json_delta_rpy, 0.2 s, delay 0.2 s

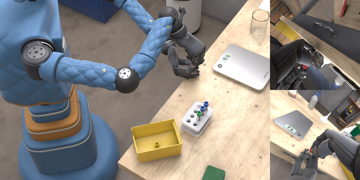R 646 -236 94, 1 0 -100, 70 -72 1, 0, tips 17 40 122, 24 54 124, 6 55 125, -14 43 57. L 658 -236 30, 88 -48 -3, 46 82 33, 0, tips 27 -50 119, 25 -60 123, 6 -32 82, -13 -48 117. Camera 314 -1375 1409, 5 62 -78, 98 -17 -7

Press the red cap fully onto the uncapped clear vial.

{"right": {"position": {"x": -0.3, "y": 0.1, "z": -3.1}}, "left": {"position": {"x": -0.2, "y": 0.3, "z": 0.2}}}
